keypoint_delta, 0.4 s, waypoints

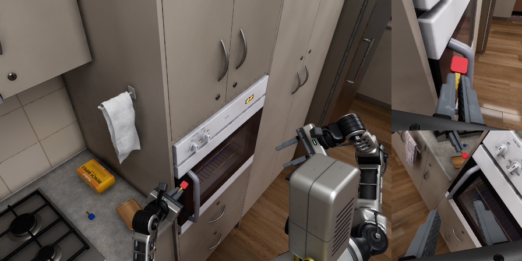R 279 685 636, -76 65 6, -37 -51 78, 46. L -60 867 632, 41 41 81, 82 22 -53, 6. Camera 1135, 0 67 74, 100 0 0

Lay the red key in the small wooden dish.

R500500500500500500500500500 L440552513448517514453524499
